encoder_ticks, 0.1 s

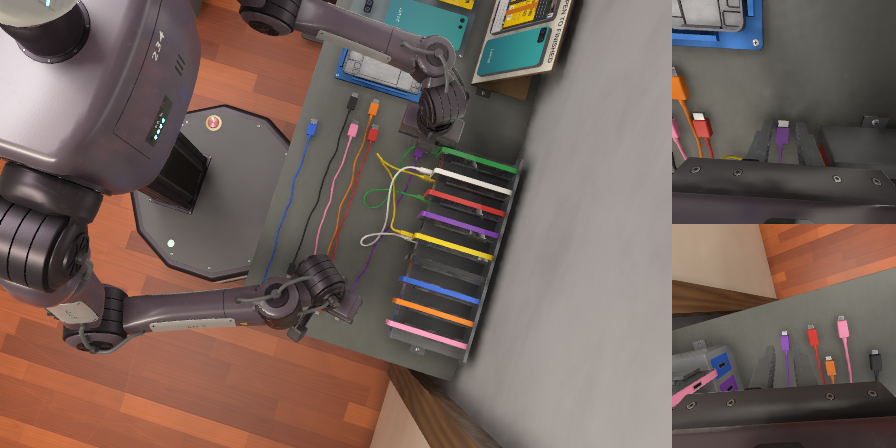R joints -3 21 -22 100 -26 -83 151, 431 -202 61, 19 -20 -96, -96 14 -22, 21. L joints 16 4 0 65 -56 -76 143, 495 168 17, -1 -14 -99, 100 -2 0, 28. Torso joints 899. Base. Camera 428 -171 1334, -4 10 -99, 95 31 0
2019,2287,1800,3185,1750,1104,3761,21,2231,2096,2049,2792,1406,1188,3675,28,899,0,0,2048

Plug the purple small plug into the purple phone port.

2019,2287,1800,3184,1749,1105,3761,20,2230,2100,2044,2790,1411,1194,3672,28,899,0,0,2048
